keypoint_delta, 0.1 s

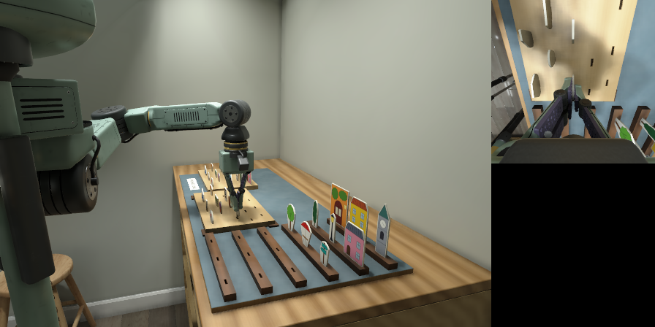R -28 296 789, 0 100 0, 96 0 27, 2. Base. Camera 369, 0 23 97, 100 1 0

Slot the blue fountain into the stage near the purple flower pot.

R501504499503500501495500499 B500500500
